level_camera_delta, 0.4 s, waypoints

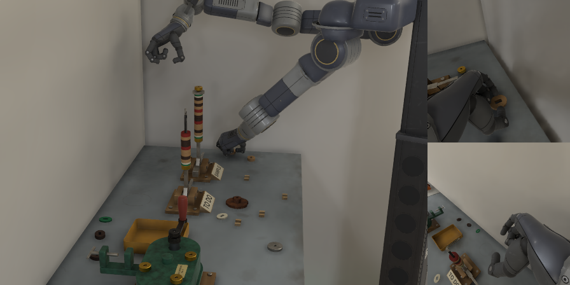R -139 386 1741, 14 87 -48, -96 0 -27, 24, tips 16 20 107, 17 74 107, 7 44 74, -10 40 66, -21 39 59. L 74 771 2015, 10 87 49, 98 0 -21, 13, tips 17 -27 107, 17 -65 108, 7 -44 64, -10 -41 57, -21 -40 52. Base. Camera 782, 0 34 94, 100 -1 0

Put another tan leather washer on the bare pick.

R500500500500500500499t501500500i500500500m500500500r500500500l500500499 L497453472500500500487t500494497i501508497m500499499r499499499l500500500 B500500500
